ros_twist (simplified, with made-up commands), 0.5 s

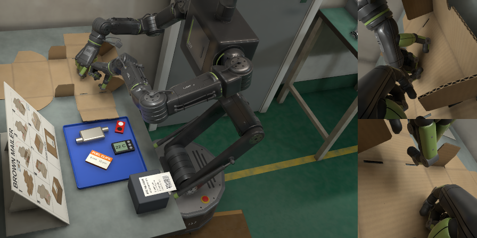R 448 -267 797, 1 -1 -100, 75 66 0, 22, tips 16 21 105, 17 72 106, 6 44 73, -10 41 64, -21 39 58. L 441 -148 855, 41 8 -91, -20 98 0, 17, tips 17 -25 106, 17 -69 108, 6 -44 70, -10 -41 61, -22 -39 55. Base. Camera 776 1087 2112, -36 -58 -73, -92 34 19

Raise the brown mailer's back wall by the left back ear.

right_twist: {linear: {x: 0.000, y: 0.000, z: 0.000}, angular: {x: 0.00, y: 0.00, z: 0.00}}
right_gripper: {position: 0.025}
right_thumb: {thumb_x: 0.000, thumb_y: 0.000, thumb_z: 0.000}
right_index: {index_x: 0.000, index_y: 0.000, index_z: 0.000}
right_middle: {middle_x: 0.000, middle_y: 0.000, middle_z: 0.000}
right_ring: {ring_x: 0.000, ring_y: 0.000, ring_z: 0.000}
right_little: {little_x: 0.000, little_y: 0.000, little_z: 0.000}
left_twist: {linear: {x: 0.211, y: -0.005, z: 0.055}, angular: {x: 0.00, y: -0.01, z: 0.01}}
left_gripper: {position: 0.016}
left_thumb: {thumb_x: 0.000, thumb_y: 0.000, thumb_z: 0.000}
left_index: {index_x: 0.000, index_y: 0.000, index_z: 0.000}
left_middle: {middle_x: 0.000, middle_y: 0.001, middle_z: 0.002}
left_ring: {ring_x: 0.000, ring_y: 0.000, ring_z: 0.008}
left_little: {little_x: 0.000, little_y: 0.000, little_z: 0.003}
cmd_vel: {linear: {x: 0.000, y: 0.000}, angular: {z: 0.000}}
